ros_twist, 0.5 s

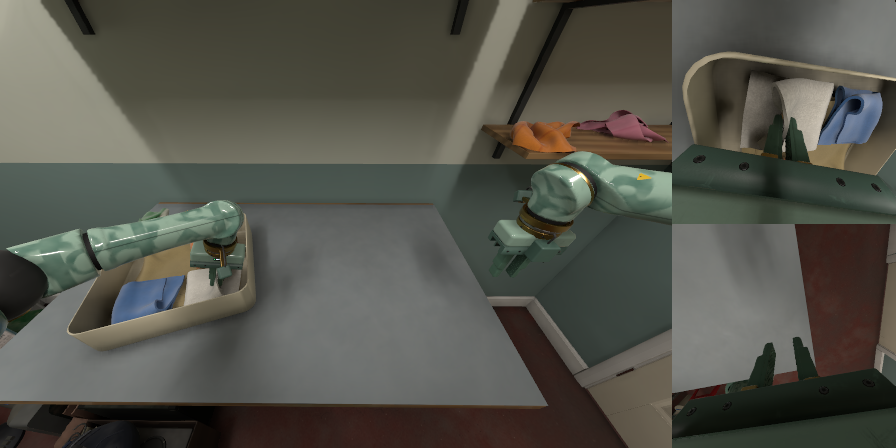R 454 -355 178, 0 0 -100, -1 -100 0, 26. L 509 314 65, -8 35 -93, -22 91 36, 6. Base. Head 0 40. Camera 154 0 558, 77 0 -64, 0 -100 0

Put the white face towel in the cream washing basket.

right_twist: {linear: {x: 0.000, y: 0.000, z: 0.000}, angular: {x: 0.00, y: 0.00, z: 0.00}}
right_gripper: {position: 0.026}
left_twist: {linear: {x: 0.003, y: -0.012, z: -0.002}, angular: {x: -0.24, y: -0.06, z: 0.00}}
left_gripper: {position: 0.005}
cmd_vel: {linear: {x: 0.000, y: 0.000}, angular: {z: 0.000}}
head: {pan: 0.00, tilt: 0.00}
